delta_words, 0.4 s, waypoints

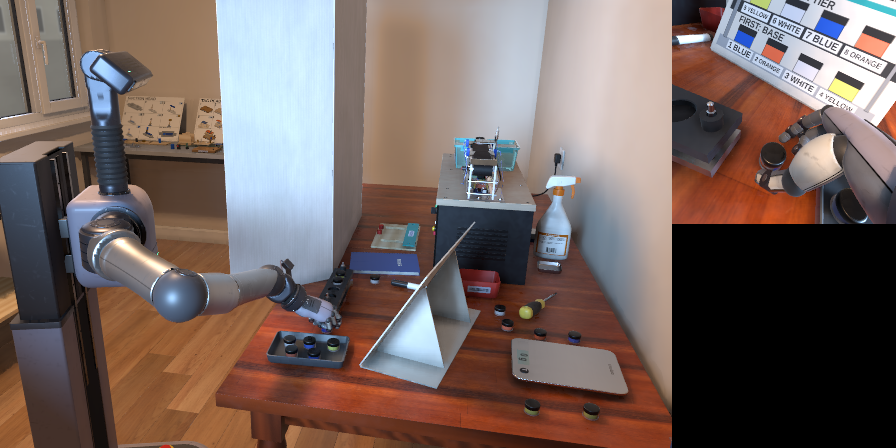R -17 654 1211, 16 85 51, 95 0 -30, 26, tips 13 12 104, 12 65 105, 5 37 62, -8 34 55. Base. Camera 676, 0 32 95, 100 -1 0

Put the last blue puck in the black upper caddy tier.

R down 2 away 1 tipaway 0 close 5t500505500i500495500m500500500r500500500 B500500500
